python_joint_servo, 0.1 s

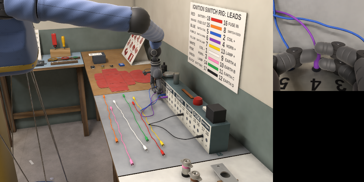R joints 81 14 -105 76 -70 -8 65, 838 11 53, 6 -1 -100, 5 100 -1, 0, tips 0 -14 160, 15 3 159, -15 11 161. Torso joints 845. Base. Camera 274 -1563 737, 24 89 -37, 96 -27 -2
arm.servo_j([1.407, 0.241, -1.828, 1.320, -1.228, -0.145, 1.138])
arm.gripper.move(0.000)
arm.move_thumb(0.000, -0.014, 0.160)
arm.move_index(0.015, 0.003, 0.159)
arm.move_middle(-0.015, 0.011, 0.161)
torso.move(0.845)
base.move(0.000, 0.000, 0.000)

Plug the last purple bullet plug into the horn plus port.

arm.servo_j([1.409, 0.237, -1.828, 1.300, -1.222, -0.144, 1.124])
arm.move_thumb(0.000, 0.004, 0.147)
arm.move_index(0.015, -0.011, 0.151)
arm.move_middle(-0.015, -0.004, 0.152)
